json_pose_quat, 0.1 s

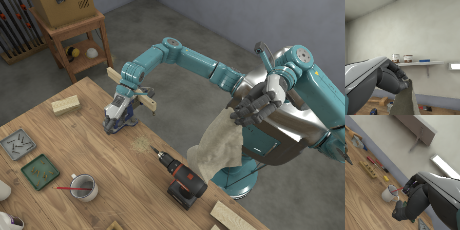R 629 -410 203, 36 10 -93, 90 24 37, 21, tips 17 22 106, 17 72 108, 6 44 74. L 507 -75 516, 77 -34 -54, -63 -52 -57, 0, tips 15 -41 123, 22 -54 125, 4 -54 124. Camera 819 -32 886, -47 -32 -82, -66 75 8
{"right": {"position": [0.629, -0.410, 0.203], "rotation": [0.116, 0.598, 0.778, 0.152], "gripper": 0.021, "thumb": [0.017, 0.022, 0.106], "index": [0.017, 0.072, 0.108], "middle": [0.006, 0.044, 0.074]}, "left": {"position": [0.507, -0.075, 0.516], "rotation": [0.077, -0.733, 0.482, -0.475], "gripper": 0.000, "thumb": [0.015, -0.041, 0.123], "index": [0.022, -0.054, 0.125], "middle": [0.004, -0.054, 0.124]}}

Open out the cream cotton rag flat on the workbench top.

{"left": {"position": [0.517, -0.061, 0.550], "rotation": [0.072, -0.752, 0.430, -0.494], "thumb": [0.016, -0.052, 0.119], "index": [0.021, -0.046, 0.121], "middle": [0.004, -0.053, 0.123]}}
